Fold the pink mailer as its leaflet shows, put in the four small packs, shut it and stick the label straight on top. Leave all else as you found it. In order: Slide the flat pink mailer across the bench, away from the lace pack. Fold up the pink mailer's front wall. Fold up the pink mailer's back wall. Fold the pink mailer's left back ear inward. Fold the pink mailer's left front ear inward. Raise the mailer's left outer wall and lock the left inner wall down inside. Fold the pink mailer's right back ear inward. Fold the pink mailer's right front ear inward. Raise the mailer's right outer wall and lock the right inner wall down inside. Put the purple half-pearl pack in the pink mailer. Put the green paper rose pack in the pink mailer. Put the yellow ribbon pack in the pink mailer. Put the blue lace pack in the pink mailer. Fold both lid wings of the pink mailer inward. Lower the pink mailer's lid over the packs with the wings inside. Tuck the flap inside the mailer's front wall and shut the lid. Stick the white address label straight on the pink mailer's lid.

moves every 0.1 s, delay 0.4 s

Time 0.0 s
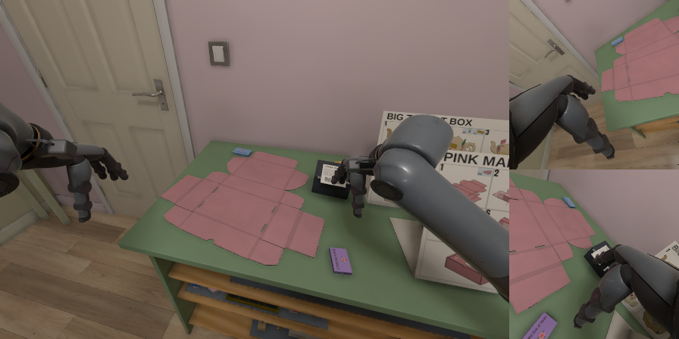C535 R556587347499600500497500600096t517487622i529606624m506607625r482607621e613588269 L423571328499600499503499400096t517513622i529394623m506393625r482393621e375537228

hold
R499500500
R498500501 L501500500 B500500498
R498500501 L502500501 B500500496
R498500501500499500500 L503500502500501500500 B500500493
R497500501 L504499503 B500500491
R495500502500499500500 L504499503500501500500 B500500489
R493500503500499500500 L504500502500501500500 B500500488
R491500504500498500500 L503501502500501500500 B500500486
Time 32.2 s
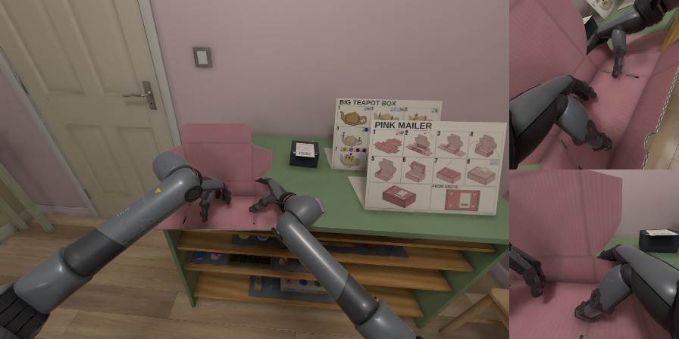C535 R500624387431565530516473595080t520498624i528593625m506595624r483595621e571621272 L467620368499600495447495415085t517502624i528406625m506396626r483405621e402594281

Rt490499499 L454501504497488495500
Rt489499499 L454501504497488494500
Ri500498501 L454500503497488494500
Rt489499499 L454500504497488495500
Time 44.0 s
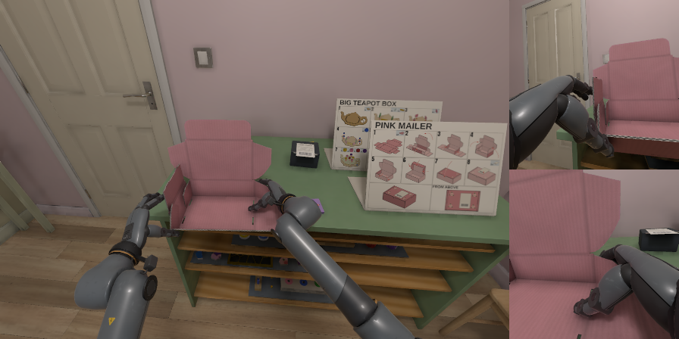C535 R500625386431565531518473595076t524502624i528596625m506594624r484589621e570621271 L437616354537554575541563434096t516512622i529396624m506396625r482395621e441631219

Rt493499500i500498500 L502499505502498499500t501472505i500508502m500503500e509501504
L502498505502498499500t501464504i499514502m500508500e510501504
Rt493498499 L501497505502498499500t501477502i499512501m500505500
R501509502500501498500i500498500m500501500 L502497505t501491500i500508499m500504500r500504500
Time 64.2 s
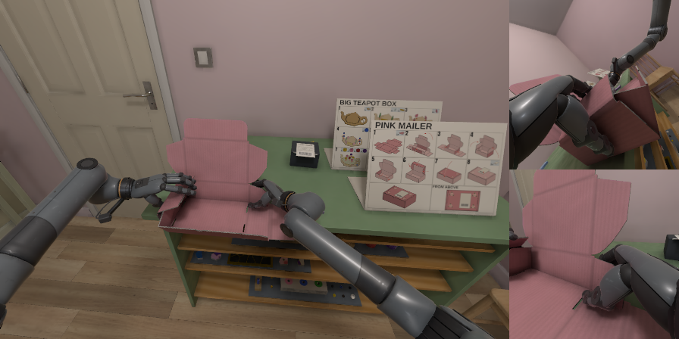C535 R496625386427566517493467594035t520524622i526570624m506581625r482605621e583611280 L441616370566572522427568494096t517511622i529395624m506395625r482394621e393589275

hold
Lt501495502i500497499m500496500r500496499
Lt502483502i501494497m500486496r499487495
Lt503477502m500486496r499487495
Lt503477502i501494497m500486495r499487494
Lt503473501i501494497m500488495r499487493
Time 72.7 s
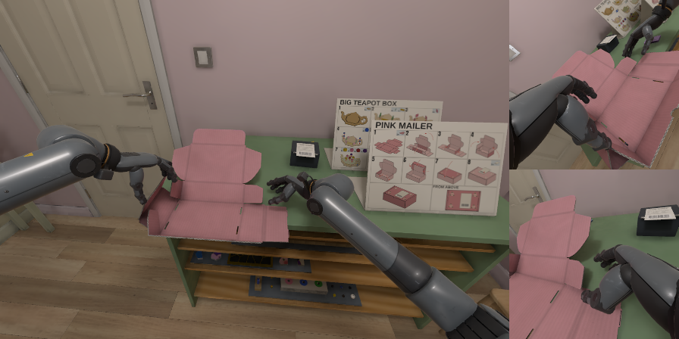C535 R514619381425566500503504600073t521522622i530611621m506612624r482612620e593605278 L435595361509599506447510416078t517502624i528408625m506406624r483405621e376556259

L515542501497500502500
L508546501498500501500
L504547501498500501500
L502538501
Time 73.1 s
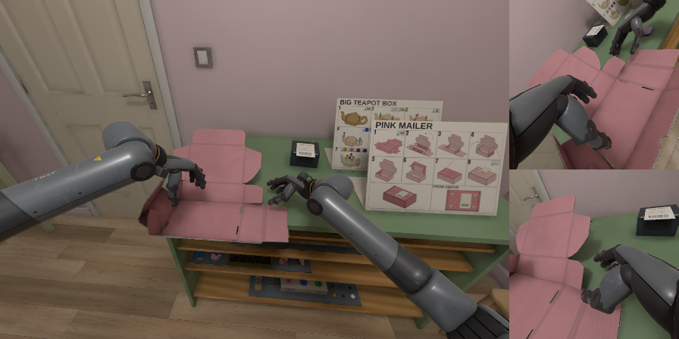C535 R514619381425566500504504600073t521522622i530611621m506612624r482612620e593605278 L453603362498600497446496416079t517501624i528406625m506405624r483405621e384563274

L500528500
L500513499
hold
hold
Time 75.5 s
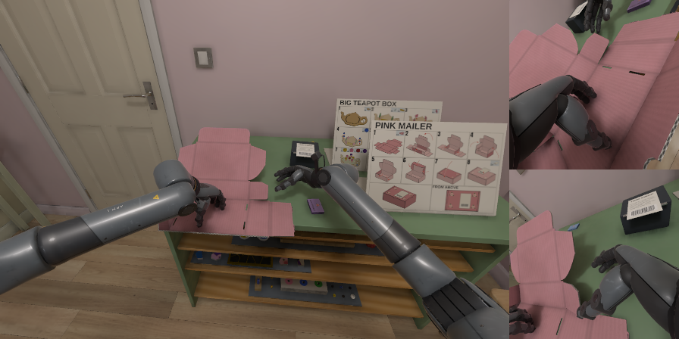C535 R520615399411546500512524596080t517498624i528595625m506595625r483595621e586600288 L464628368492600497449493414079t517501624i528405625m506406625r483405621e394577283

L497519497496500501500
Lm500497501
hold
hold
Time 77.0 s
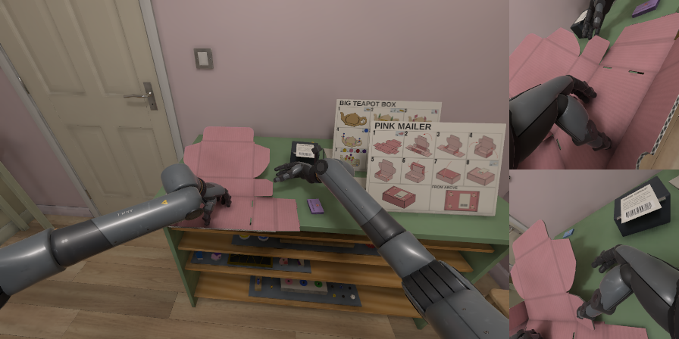C535 R521615408407537503515531594080t517498624i528595625m506595625r483595621e580598294 L468629372495600503450500413081t517502624i528404625m506404624r483405621e395579285

R471506504502491506500 Lt500499500
R472505502502492506500 Li500504501
R482498492503495503500 L498518498m500498502
R493491481505498499500 Lt500498500
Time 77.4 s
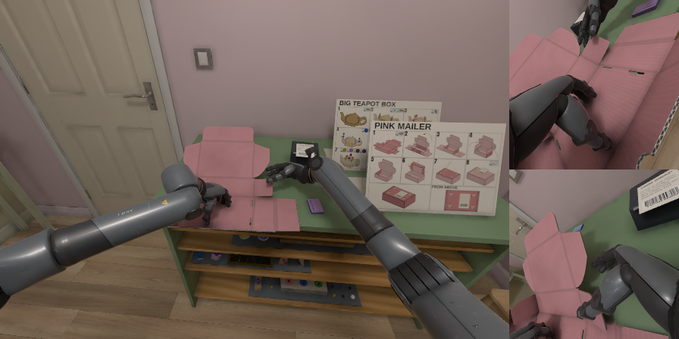C535 R512615408405531495504530595080t517498624i528595625m506595625r483595621e573596298 L468629372495600503450500413081t517502623i528404624m506405624r483405621e396579285

R499491474507500497500e530525475
R499495473508501496500e529523474
R498504475511502495500e523522473
R497511479513504493500
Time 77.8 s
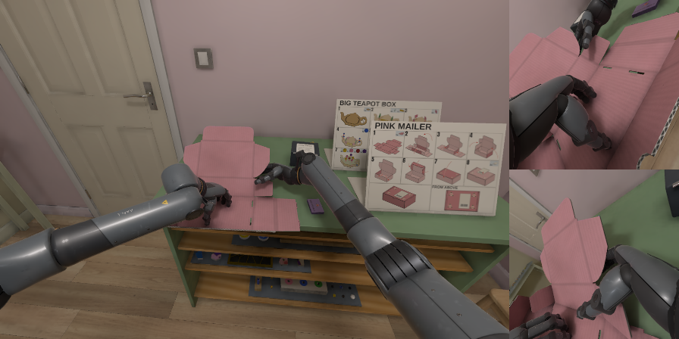C535 R501615405404524485491526596080t517498624i528595625m506595625r483595621e566595300 L468629372495600503450500413081t517502623i528405624m506405624r483405621e396579284

R497515485513506491500 Lt501499501i500504501
R496516490512508489500
R496515494510509487500
R496512497509509487500 Lm500497501
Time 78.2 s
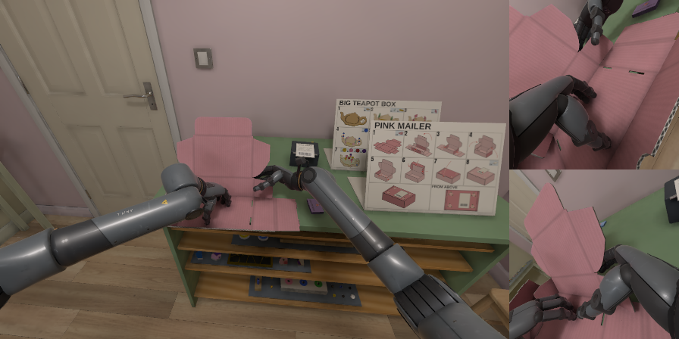C535 R500613394406533491494512599080t517498624i528595625m506595625r483595621e578605289 L468629372495600503450500413079t517501623i528405625m506405625r483405621e395579285

R496510499508509487500i500497501
R497510499508510486500i500496501 Lt500499500i500502500m500500501
R496510499508510486500i499495501 Lt500495500i500503500m500502500
R495511499507509487500i499495501 Lt500493501i500504501
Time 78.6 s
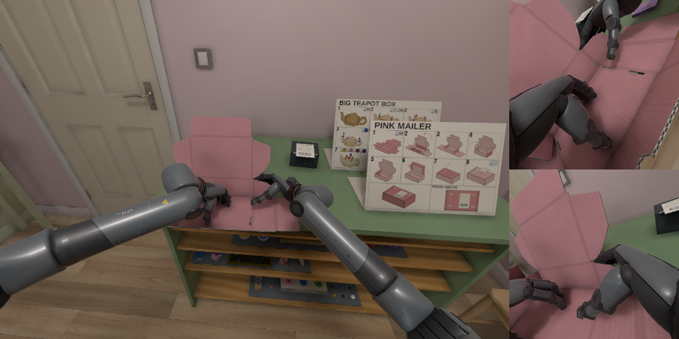C535 R500619388413548509507494600081t517498624i528597624m506595625r483595621e579613280 L468629372495600503450500413079t517501624i528405625m506405625r483405621e395579285

R497515500504505492500i499495501 Li500504501
R498517502i499495501 Lt500496500
R498517503 Li500504500m500502500
Ri500495500 Lt500495500i500505500m500503500
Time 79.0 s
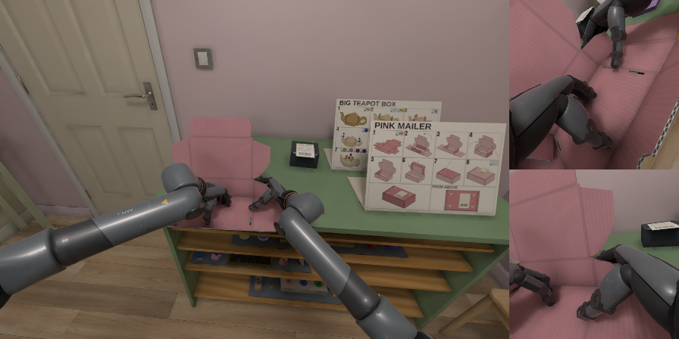C535 R499622387427562528519478596081t517498624i528597624m506595625r483595621e570621273 L467629372495600503450500413079t517501624i528405625m506405624r483405621e395579285

R498515504499501498500t494498499 Lt501497500m500502500
Rt493498499 Lt501498501i500503501
Rt492498499 Lt501499500
R498512503t491498499 Lt501496501i500505501m500504501r501507500
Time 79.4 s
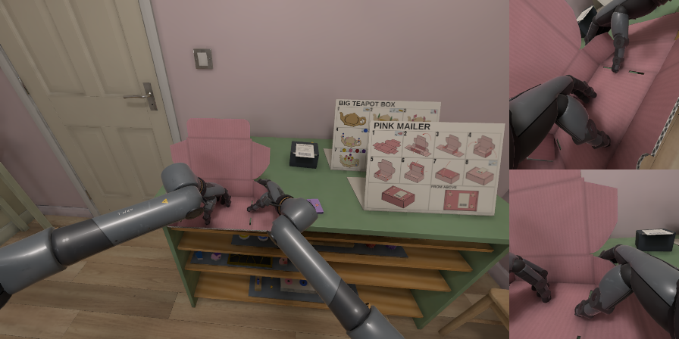C535 R499624387432565534521473594079t521500624i528595625m506595625r483595621e567623271 L467629372494600502451499413077t516498624i528405625m506405624r483405621e395579285

R497504502t490497499 Lt501486500i499511501m500507500
R497496501t490497499 Lt502473499i499518501m500511500
R497496499t491496499i500497501 Lt502466497i498522501m500512500
R498501497 Lt502468496i498523500m500509500
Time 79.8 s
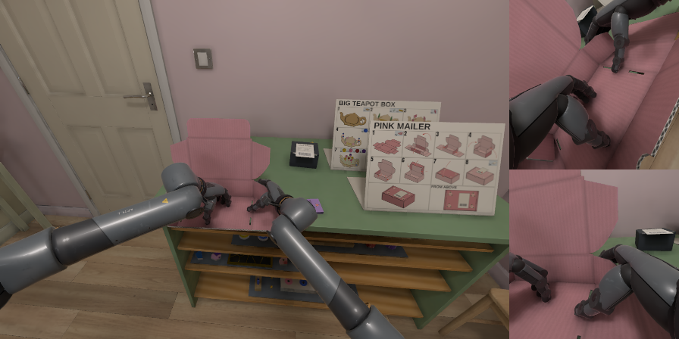C535 R499624387432565534522473594078t521500624i528594624m506595625r483595621e567623271 L467629372494600502451499413077t516498624i528404624m506405624r483405621e396579285

R498512498t502500500 Lt503477496m500506500
R498520501t503501500i500499500 L496517497t500518501i499506500m500499501r500505500
R499521502t502503500 L496504497t499529503i500499500m500493501r500500501
R499503503499500500500 L499503503499500500500t499525502i500497500m500493500
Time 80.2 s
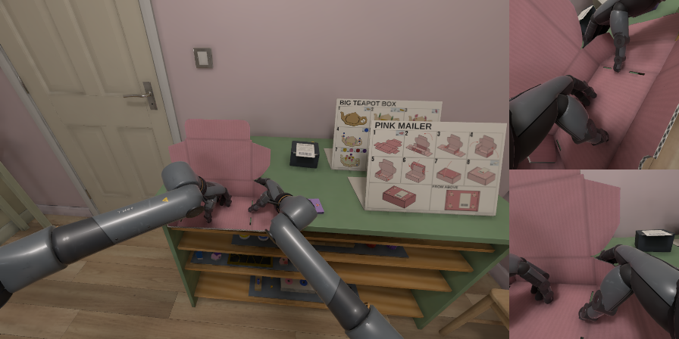C535 R499623386433566534522474594080t512498623i528593625m506595625r483595621e566623270 L468629372494600501450498413060t516487624i528406625m506415624r484411621e396578285

Rt495503501 L501504506r500498500
Rt495502501i500500501 Li500497500
Li500496500
hold
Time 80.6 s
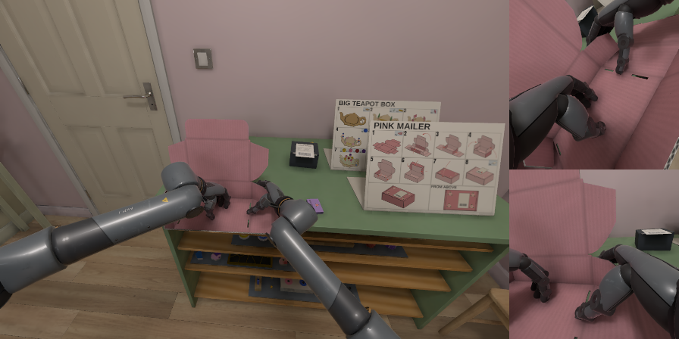C535 R499624385432565534521474594081t521497623i528593625m506595625r483595621e567623269 L467628371494600500451497413052t517483624i527414625m506416625r484414621e395578285

Rt498499500i500501500
R501503502t499503500i500499500m500499500r500496500 Li500497500
R500508501501500499500t500508501i500496500m500497500 L500499500498500502500i500496500
R500516500502501498500t500514501i500493501m500496500 L499493498495500503500
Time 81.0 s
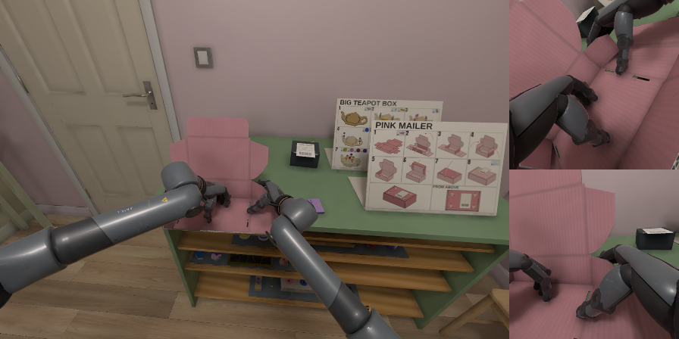C535 R498623384432565533522475594080t517499624i528595625m506595625r483595621e567623269 L468628372495600502451499413065t517494624i527414625m506412624r484412621e396579284

R500517500t499512501 L496478497495498499500i500499500
R500515501t495507500i500496500m500498500r500498500 L491461496497495493500i500502500
Rt492501499i500497500r500497500 L487461494499492490500
R499512503t492499499i500498500 L487471491501489490500
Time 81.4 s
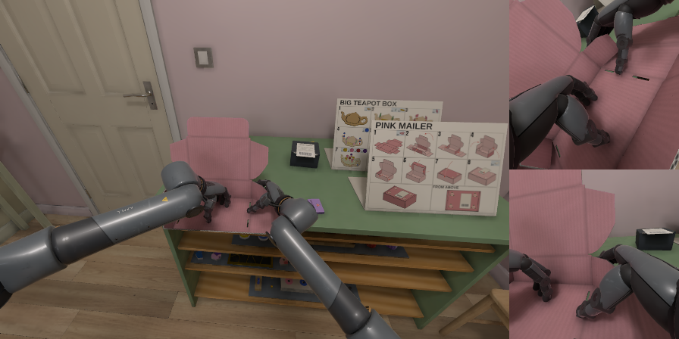C535 R499624385432565534522474594078t519500624i528595625m506594625r483592621e567623268 L468628372494600501451498413066t517494624i527412625m506412624r484412621e396578285

Rt492497499i500499500 L488483488502486491500
Rt492497500m500501500 L488490487503484492500
Rt492496500i500499500 L488495485504484493500
Ri500499500 L488497484504484493500e485499476
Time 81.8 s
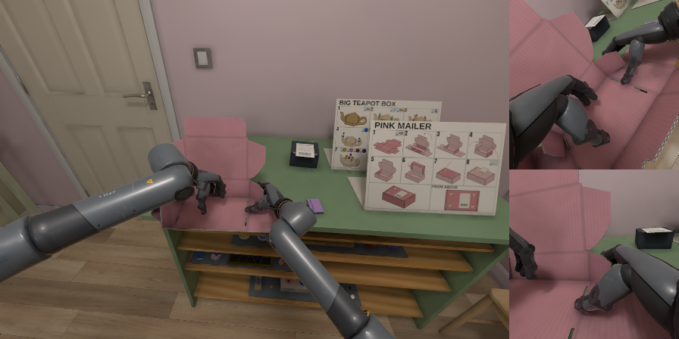C535 R498625384432565535522473594068t525507625i528593625m506591625r484590621e566624267 L465614369502600497457498410066t517494624i527412625m506412624r484412621e392573283

Rt492495499 L487497484503484493500e486497476
L487497483503484493500
L487498483504484493500
L488499483504484493500
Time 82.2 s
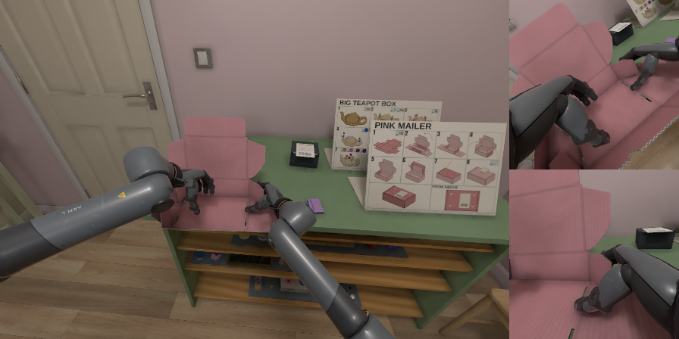C535 R498625384432565534522473594070t525506624i528594625m506591625r484588621e565624268 L460608363515599504479507403066t517494624i527412625m506412624r484412621e384573272

Rt492495500 L487500483503484493500
Ri500499500 L486501484503484493500
L485504486506485494500
L485507488510487494500
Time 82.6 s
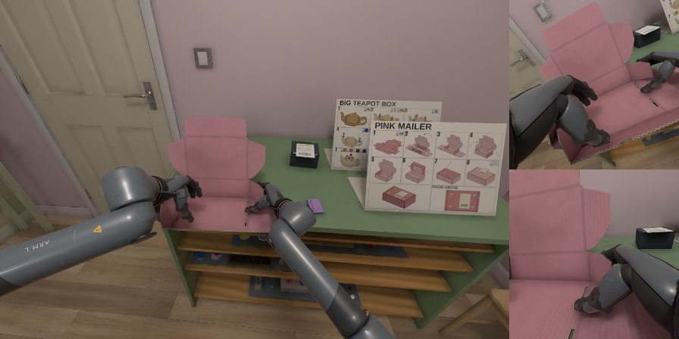C535 R498626385432565534522473594071t525506624i528594625m506591625r484588621e565624268 L454606355523596515505515401066t517494624i527412625m506412624r484412621e378572261

L484509490512488494500
L483511491512488494500e498511473
L483512492512488494500
L483513492512489494500
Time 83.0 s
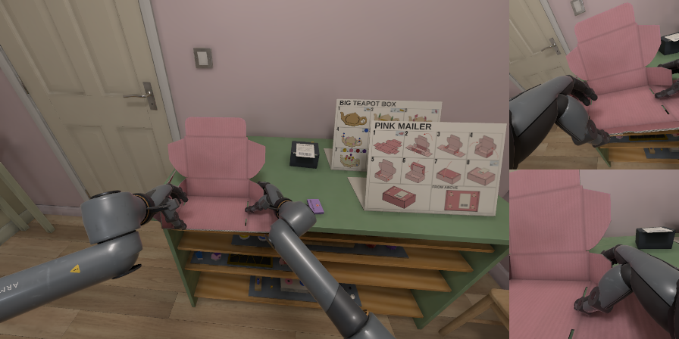C535 R498626385432565534522473594070t525506624i528594625m506591625r484588621e565624268 L449606349527593527528519406066t517494624i527412625m506412624r484412621e375573251

L484514495512489493500
L485516500513489493500
Ri500499500 L486518509514490494500
L488520518514491494500e516534496
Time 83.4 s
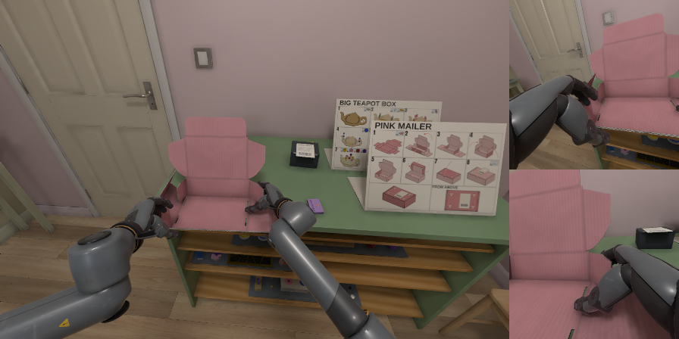C535 R498625385432565534522473594071t525506624i528594625m506591625r484588621e565624268 L441609344527582551549534420066t517494624i527412625m506412624r484412621e374578238

L492516516510495495500e512523501
L497507508504498498500e506510500
hold
hold
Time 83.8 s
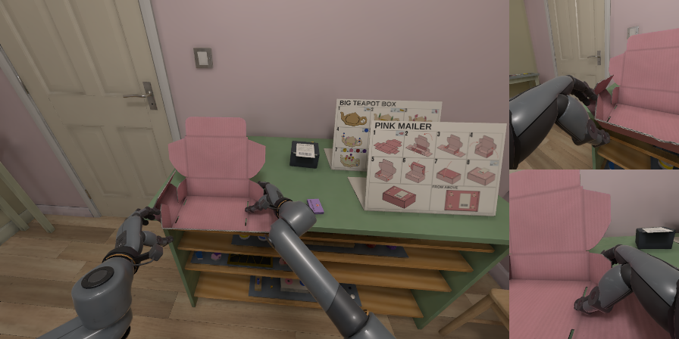C535 R498625385432565534522473594070t525506624i528595625m506591625r484588621e565624268 L434615344524567570565543437066t517494624i527412625m506412624r484412621e379591229

hold
hold
hold
L499502503
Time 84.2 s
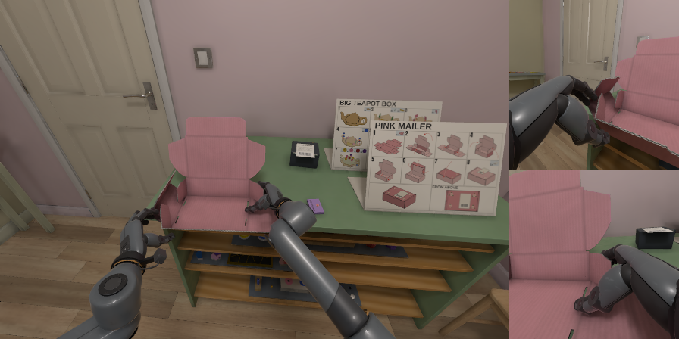C535 R498625385432565534522473594071t525506624i528595624m506591625r484588621e565624268 L432619347523559577570545444066t517495624i527412625m506412624r484412621e382597229

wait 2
Rt494494499
R500511503501500498500i500500501m500502500r500501500 L498501500
R500511504501499498500t493490500i500503501m500505500r499506501 L495500499499499499500
R500511505501498498500t493488500m500509500r499511501 L494500499499498498500
R500511505500498498500t493488499i500505500m500508500r499511500 L493500499499498499500
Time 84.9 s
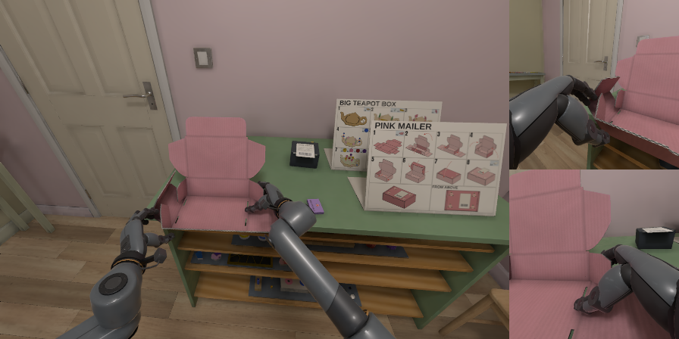C535 R498625385432565534522473594071t525506624i528595624m506591625r484588621e565624268 L432619348523559577570546444066t517495624i527412625m506412624r484412621e382598229

R500511504500498498500t488488497i500504499 L493501499499498499500
R500511504501497497500t485488496i500503499 L495501498499499499500
R498511503501494497500t484488496 L497500499499499499500
R497511503501491498500t482488496i500504499
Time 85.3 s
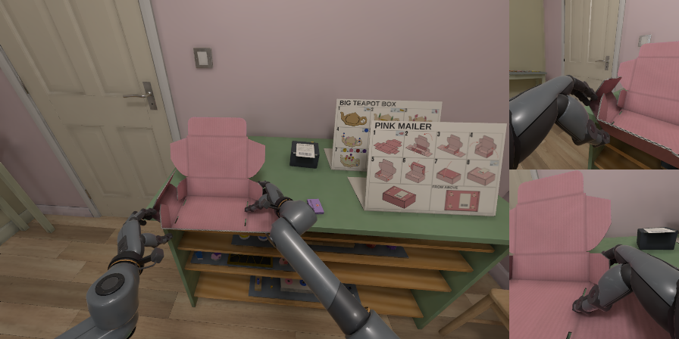C535 R498625386431565533520473594079t527502625i528598625m506597625r483594622e567623269 L431619347523559577571544445066t517495624i527412625m506412624r484412621e382597228

R497512503501489498500t481489495
R497511502501489497500t479489495i500504498 L501501502
R498511501501492497500t478489494i500501499
Rt482492496i500501500 Li500497500
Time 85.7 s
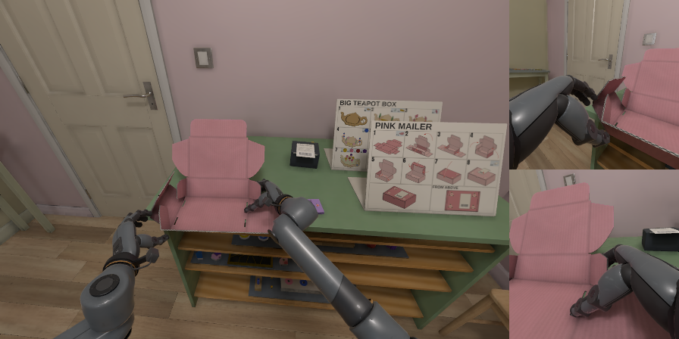C535 R498625387430565530516473595087t527497624i528600625m506601625r483601621e570621272 L428619346522560577572543446066t517495624i527412625m506412624r484412621e381596226

R499511500t488502500i500497501m500498500 L499501502
Rt490506501i500495501
Rt490504501 Li500496499
Rt490502500i500497501m500498500r500497500
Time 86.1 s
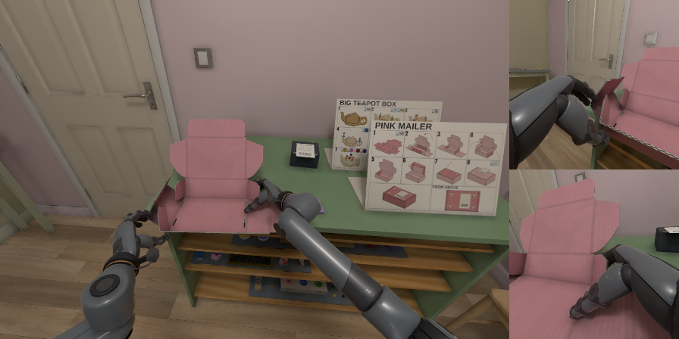C535 R496625387426564521504474596092t527494624i529604624m506601625r483601621e576616277 L428619346522560577573542446065t517495624i527414625m506412624r484412621e381596226

Rr501494500
R500511501502498497500t490499500m500499500 Li500496500
hold
Ri501506498
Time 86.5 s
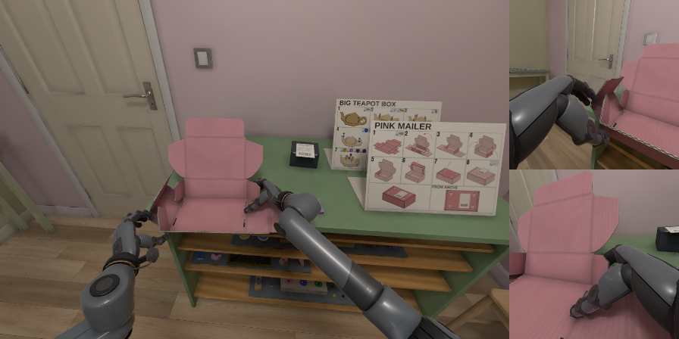C535 R496625387426564520503474596087t527496625i528600625m506600625r483601621e576616278 L428619346522560577573542446065t517495624i527413625m506412624r484412621e381596227

Ri500503499 Li500498500
hold
Ri500499500 Li500499500
Rt488498499
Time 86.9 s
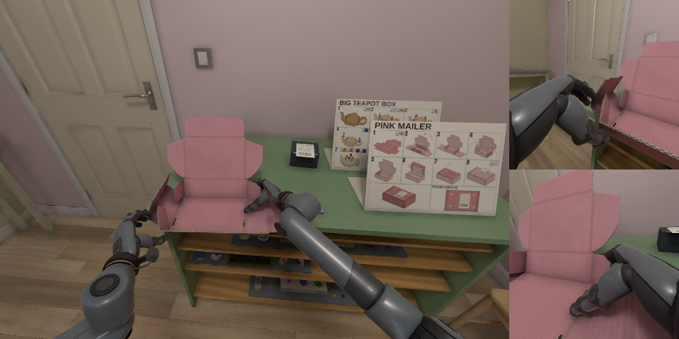C535 R495625387426564519502474596086t529497625i529601625m506598625r483595621e577615278 L428619346522560577573542446066t517495624i527411624m506412624r484412621e381596227

Ri500501500
Li500500501
hold
hold
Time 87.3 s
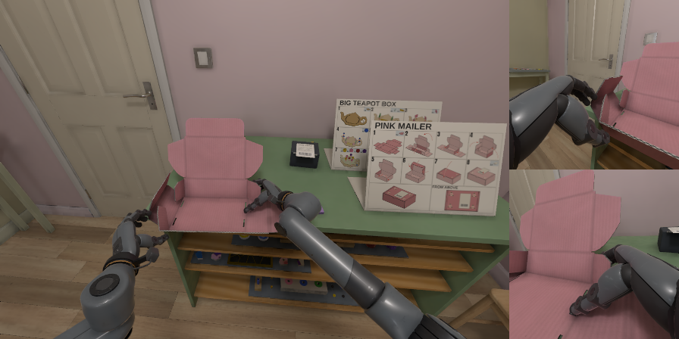C535 R495626387426565519502474596087t529498625i529603624m506598625r483595621e577615278 L428619346522560577573542446066t517495624i527411625m506412624r484412621e381596227

Li500500499
hold
Li500500499
hold
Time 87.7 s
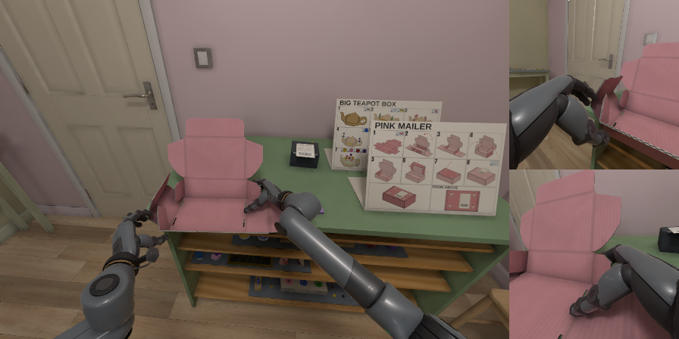C535 R495625387426565519501474596088t529497624i529605624m506598625r483595621e577615278 L428618346522560577573542446066t517495624i527412625m506412624r484412621e381596227

Rm500505500r499506500
Rr499509499
Rr499508499
Rr499507499
hold
Rr500504500
Rr500504500
hold
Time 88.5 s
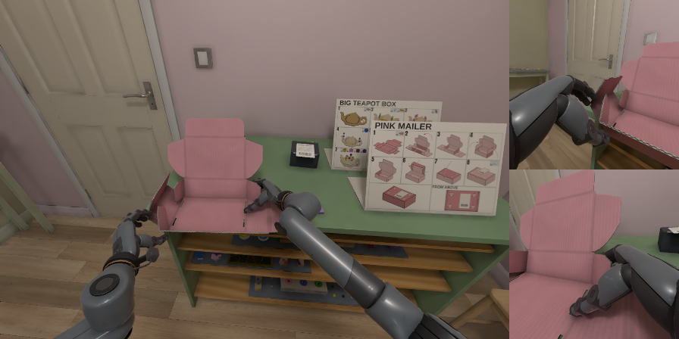C535 R495625387426565519501474596090t529497624i529605624m506603625r482603620e577615278 L428619346522560577573542446066t517495624i527412624m506412624r484412621e381596227

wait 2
Rt495499500 L507493496493500503500
Rt499500500 L515485491486501506500e492486517
Rt500499500i500501500m500501500 L520484495483503507500
Rt498498500i500502499 L521487502483506506500
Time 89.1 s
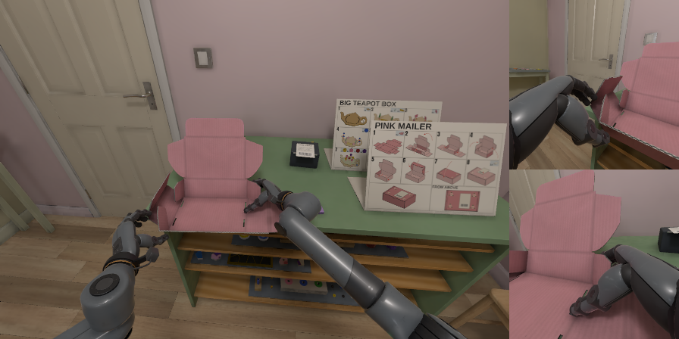C535 R495625387426565519501474596090t529497624i529605624m506603625r482611620e577615278 L428619346522560577573542446066t517495624i527412624m506412624r484412621e381596227

Rm500499500 L522488507484509505500
Rm500499500r500498500 L522489511484510504500
Rt494498500r500497500 L522489512484510503500
Rt493498500r500496500 L522490513485511503500
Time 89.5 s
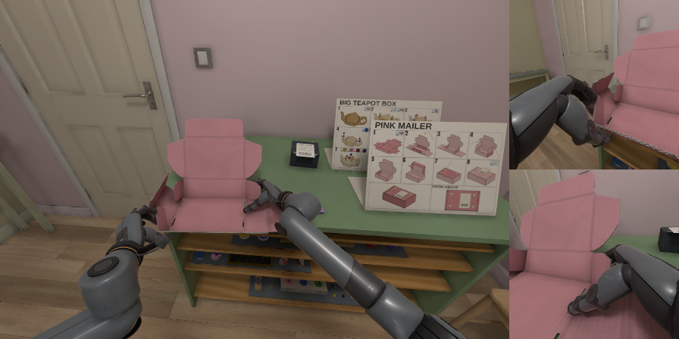C535 R495626387426565519501473596091t533497624i529605624m506604625r482611620e577614278 L435613343519576563568536436066t517495624i527412624m506412624r484412621e379592233

Rt492498500i500504499r500498500 L520492515486511504500e507489537
Rt491497500 L517493518487512504500
Rt490497500i500504499 L514496523488513504500
Rt489497500i500502499 L510498528489514505500
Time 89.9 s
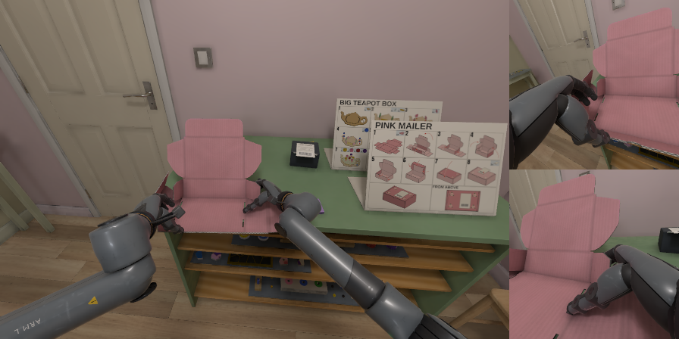C535 R495626387426565519501473596090t534497624i529604624m506603625r482608620e577615278 L445608347522589539555522420066t517495624i527412624m506412624r484412621e380589248

L508499530490515506500
Rt488496499 L507499530491515505500
Rt488496499i500501500 L507502528491514505500
Rt487496499 L506509524492512505500
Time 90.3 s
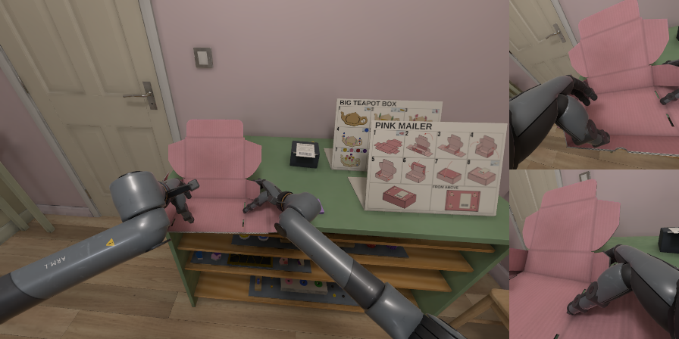C535 R495626387426565519501473596092t533497625i529608623m506603625r482607620e577615278 L452606355522596517537508408066t517495624i527412624m506412624r484412621e384585264

L503524518496508503500
Rt487496499 L499538511
Rt486496499 L497545505500500501500
Rt486496499i500499500 L498543503500499502500e503513496
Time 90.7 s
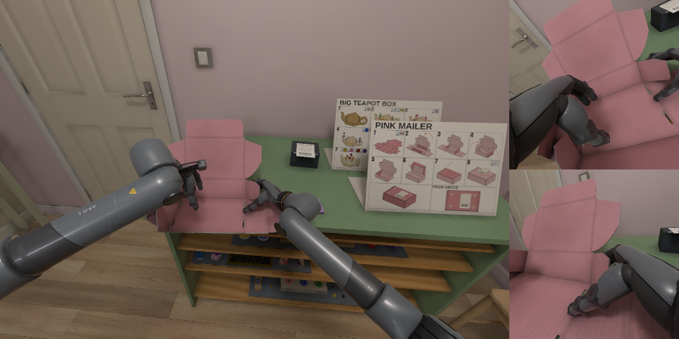C535 R495626387426565519501473596092t532496624i529607623m506603625r482607620e577615278 L455607367515599498516495401066t517494624i527412624m506412624r484412621e390581277

Rt486496499 L501532502500500505500
Rt485495499 L502521501499500509500
L502516500499500510500
R502508502501499498500 L502519499498500509500
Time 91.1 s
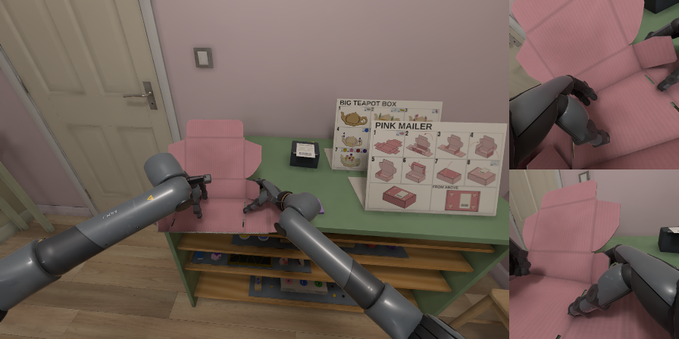C535 R495626387426565519501473596092t531496624i529608623m506603625r482607620e577615278 L455623370512599494511493401066t517494624i527412624m506412624r484412621e394585279

R503505504497498501500t485494498i500499501 L501520500496500505500i500500501m500498502
R504501505492496504500 L501519501495501502500m500497502
R503497506489495506500t489494497 L504520502
R502494507488495507500t495496498 L507521504m500495501
